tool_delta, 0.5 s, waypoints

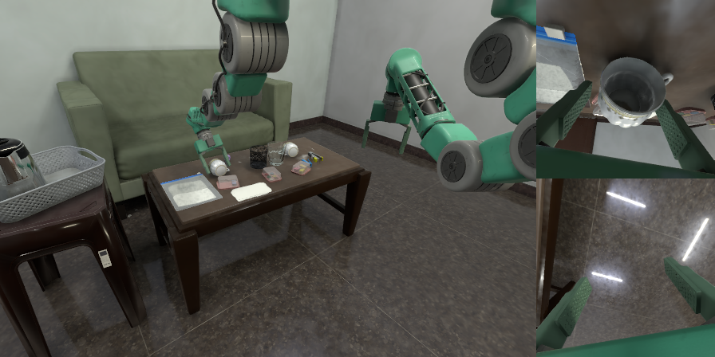R 383 332 826, 0 100 0, 93 0 -36, 104. L -201 558 1079, 42 79 -45, 82 -12 55, 90. Base. Camera 1041, 2 49 87, 100 -3 0

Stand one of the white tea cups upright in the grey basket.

R500500500 L501500502500500500466 B500500500
